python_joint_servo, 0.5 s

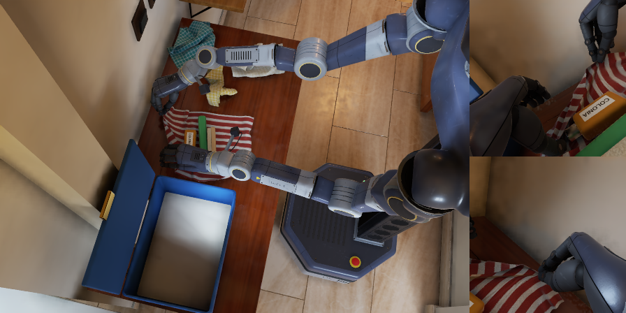R joints -7 59 10 14 49 -35 -54, 750 -28 54, 18 39 -90, 87 36 32, 0, tips 16 40 125, 21 49 125, 7 46 125, -12 47 121, -28 49 109. L joints -32 20 28 68 -27 -16 22, 660 110 40, 55 -4 -84, -84 -4 -55, 73, tips 16 0 124, 21 -88 126, 4 -87 125, -13 -87 122, -28 -90 109. Torso joints 620. Base. Camera 402 538 1233, 7 -37 -93, -97 -23 2
right.servo_j([-0.114, 1.034, 0.178, 0.247, 0.853, -0.603, -0.938])
right.gripper.move(0.000)
right.move_thumb(0.016, 0.040, 0.125)
right.move_index(0.021, 0.049, 0.125)
right.move_middle(0.007, 0.046, 0.125)
right.move_ring(-0.012, 0.047, 0.121)
right.move_little(-0.028, 0.049, 0.109)
left.servo_j([-0.553, 0.354, 0.491, 1.185, -0.466, -0.286, 0.379])
left.gripper.move(0.073)
left.move_thumb(0.016, 0.000, 0.124)
left.move_index(0.021, -0.088, 0.126)
left.move_middle(0.004, -0.087, 0.125)
left.move_ring(-0.013, -0.087, 0.122)
left.move_little(-0.028, -0.090, 0.109)
torso.move(0.620)
base.move(0.000, 0.000, 0.000)

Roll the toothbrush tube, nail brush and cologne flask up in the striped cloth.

right.servo_j([-0.114, 1.031, 0.178, 0.252, 0.853, -0.604, -0.937])
right.move_thumb(0.019, 0.072, 0.109)
right.move_index(0.019, 0.030, 0.116)
right.move_middle(0.005, 0.038, 0.120)
left.servo_j([-0.656, 0.361, 0.630, 1.160, -0.635, -0.174, 0.490])
left.gripper.move(0.072)
left.move_thumb(0.013, -0.002, 0.123)
left.move_ring(-0.012, -0.087, 0.122)
